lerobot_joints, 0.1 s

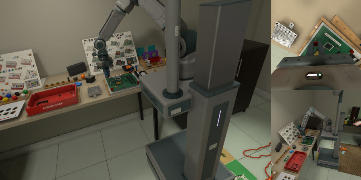R joints -15 49 38 103 -43 42 -143, 434 371 74, 0 0 -100, 63 -78 0, 14. Torso joints 538. Base. Camera -582 492 544, 81 -25 -52, -35 -93 -11
{"j1.pos": -15.3, "j2.pos": 48.8, "j3.pos": 38.4, "j4.pos": 103.4, "j5.pos": -42.6, "j6.pos": 42.4, "j7.pos": -142.5, "grip.pos": 12, "t1.pos": 538.2, "forward.pos": 0.0, "left.pos": 0.0, "turn_left.pos": 0.0}

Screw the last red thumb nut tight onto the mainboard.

{"j1.pos": -12.9, "j2.pos": 51.6, "j3.pos": 42.4, "j4.pos": 103.5, "j5.pos": -48.3, "j6.pos": 44.0, "j7.pos": -160.2, "grip.pos": 0, "t1.pos": 538.2, "forward.pos": 0.0, "left.pos": 0.0, "turn_left.pos": 0.0}
